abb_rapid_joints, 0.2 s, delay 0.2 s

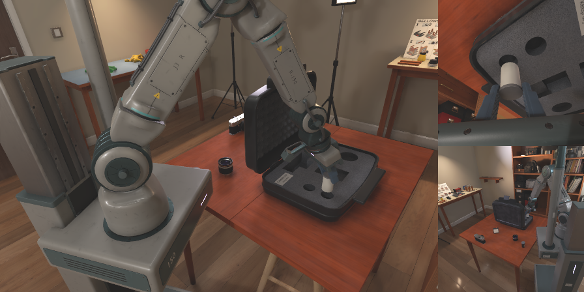R joints -34 33 0 118 3 5 -3, 500 302 864, 34 24 -91, -57 82 0, 33. Torso joints 506. Base. Camera 420 -395 1342, -30 82 -49, 95 30 -7
MoveAbsJ [-34.3,32.7,0.1,118.2,3.1,4.6,-3.3], vmax, fine, tool0;
g_MoveTo 33.2;
Set_torso [505.9];
Set_base [0.0,0.0,0.0];

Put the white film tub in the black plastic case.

MoveAbsJ [-34.7,33.4,-0.4,117.6,3.3,4.5,-3.0], vmax, fine, tool0;
g_MoveTo 29.3;
